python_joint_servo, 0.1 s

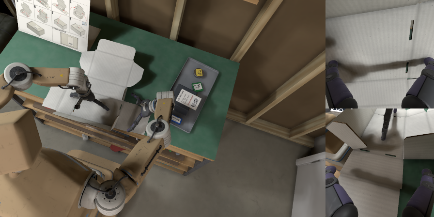R joints 78 20 -109 37 -59 62 101, 440 -167 17, -24 75 -62, 96 27 -4, 126, tips 0 -101 126, 0 102 129. L joints 91 -9 -114 61 -68 11 71, 421 45 -4, 0 -1 -100, 2 100 -1, 126, tips 0 102 126, 0 -102 129. Torso joints 488. Base. Camera 39 -371 1230, 37 3 -93, 32 -94 9
right.servo_j([1.369, 0.354, -1.910, 0.647, -1.036, 1.088, 1.759])
right.gripper.move(0.126)
right.move_thumb(0.000, -0.101, 0.126)
right.move_index(0.000, 0.102, 0.129)
left.servo_j([1.582, -0.160, -1.981, 1.056, -1.192, 0.184, 1.235])
left.gripper.move(0.126)
left.move_thumb(0.000, 0.102, 0.126)
left.move_index(0.000, -0.102, 0.129)
torso.move(0.488)
base.move(0.000, 0.000, 0.000)

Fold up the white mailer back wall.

right.servo_j([1.341, 0.284, -1.885, 0.610, -1.012, 1.067, 1.794])
right.move_thumb(0.000, -0.102, 0.126)
right.move_index(0.000, 0.102, 0.128)
left.servo_j([1.566, -0.178, -1.998, 1.023, -1.191, 0.189, 1.233])
left.move_thumb(0.000, 0.098, 0.129)
left.move_index(0.000, -0.097, 0.132)
